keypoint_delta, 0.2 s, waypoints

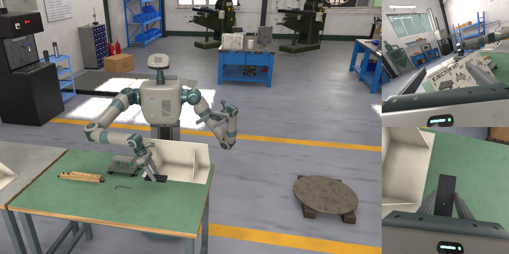R -219 1070 1517, 42 91 -8, -18 0 -98, 56. L 85 818 1716, -72 7 -69, -68 13 73, 128. Base. Camera 2002, 0 44 90, 100 1 0

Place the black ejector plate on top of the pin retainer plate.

R428484519500500489504500509 L500500500500500501500499501 B500500500
